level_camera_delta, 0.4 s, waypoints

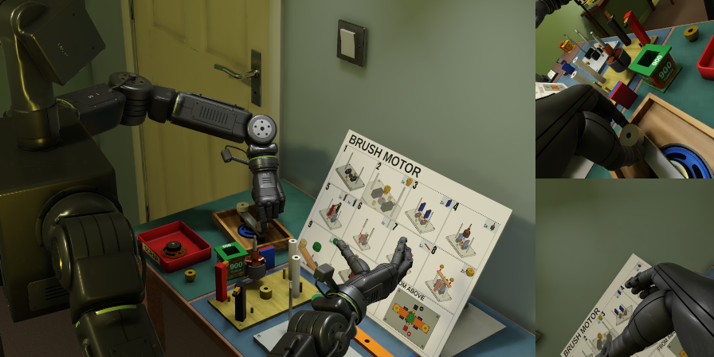R 167 634 1020, -2 -16 99, 100 -1 2, 81, tips 13 -10 103, 18 89 104, 3 90 105, -11 90 102, -24 88 86. L -9 830 1415, 0 100 0, -18 0 98, 14, tips 15 -20 104, 13 -56 105, 6 -38 53, -9 -36 47, -18 -35 43. Base. Camera 884, 0 45 89, 100 0 0

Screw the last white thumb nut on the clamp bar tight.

R499500500500500500500 L499501501501417501507t498505500i500494500m500501505r500501505l500501503 B500500500
